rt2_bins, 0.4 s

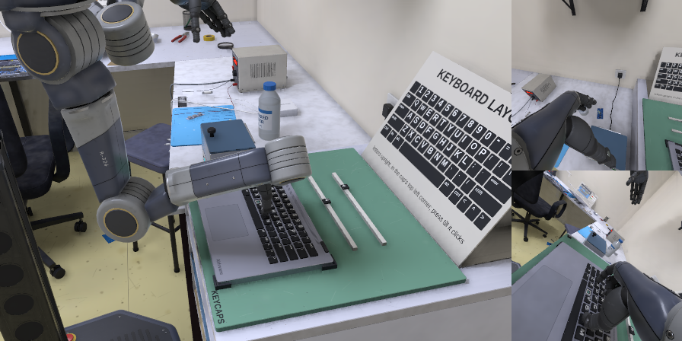R 397 -243 49, 7 21 -97, 25 94 22, 45, tips 16 7 123, 15 90 125, 6 43 74, -10 40 66, -22 39 59. L 449 138 283, 16 -48 -86, -91 -41 6, 96, tips 15 12 123, 21 -106 124, 4 -106 125, -13 -107 122, -28 -104 102. Base. Camera 46 -962 607, 36 77 -53, 90 -43 0

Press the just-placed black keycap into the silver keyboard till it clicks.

0 128 130 145 123 124 120 186 129 141 115 129 114 116 128 128 128 128 128 128 128 128 128 129 127 127 128 128 128 0 128 128 128 128 128 128 128 128 128 128 128 128 128 128 128 128 128 128
